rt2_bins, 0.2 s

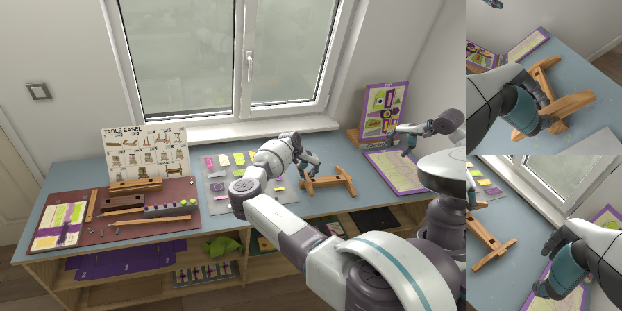R 576 -540 276, 0 0 -100, 100 5 0, 56, tips 21 20 153, 30 96 154, 6 97 154. L 728 -180 94, 0 -2 -100, 25 97 -2, 14, tips 21 -40 153, 29 -73 154, 7 -74 154. Base. Camera -36 579 1112, 68 -31 -67, -39 -92 2

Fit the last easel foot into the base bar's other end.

0 128 128 128 128 128 128 133 128 128 128 128 128 128 128 128 128 128 128 120 128 128 131 255 128 128 128 128 128 128 128 128 128 128 128 128
